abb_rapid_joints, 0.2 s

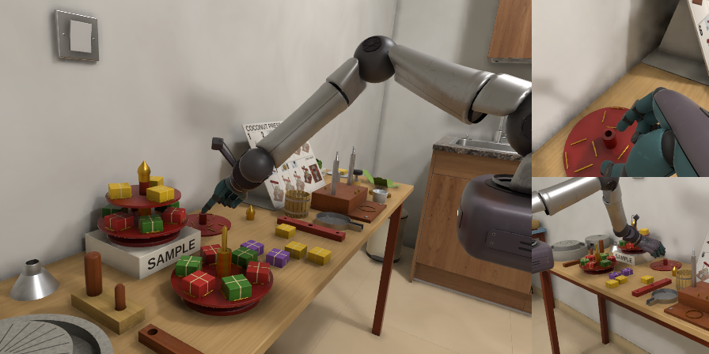R joints 18 73 39 83 52 -52 -5, 740 14 72, 60 24 -77, 37 -93 0, 25, tips 15 19 125, 15 74 126, 6 44 74, -10 40 66, -21 39 59. Torso joints 728. Base. Camera 136 725 395, 50 -83 -25, -84 -53 7
MoveAbsJ [18.2,72.9,39.1,82.6,51.6,-51.9,-4.6], vmax, fine, tool0;
g_MoveTo 24.8;
Set_thumb [15.2,19.2,124.7];
Set_index [15.0,74.3,125.7];
Set_middle [6.4,43.6,74.4];
Set_ring [-9.6,40.0,65.8];
Set_little [-20.9,38.9,59.5];
Set_torso [728.5];
Set_base [0.0,0.0,0.0];

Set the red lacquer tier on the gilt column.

MoveAbsJ [19.1,75.1,37.8,77.7,50.8,-47.3,-7.2], vmax, fine, tool0;
Set_thumb [15.3,19.3,124.7];
Set_index [15.0,74.6,125.7];
Set_middle [6.4,43.7,74.6];
Set_little [-21.0,39.4,59.2];
Set_base [-0.1,0.1,0.0];
